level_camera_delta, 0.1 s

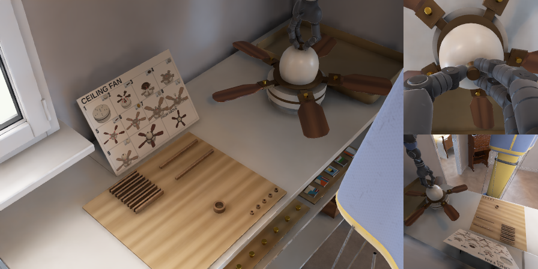R 355 934 1556, -2 100 2, -70 -3 71, 8, tips 0 -16 176, 15 14 177, -15 15 177. Base. Camera 1996, -2 66 75, 100 3 0

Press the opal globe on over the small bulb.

R500497501500500500492t500519491i500487495m500485494 B500500500
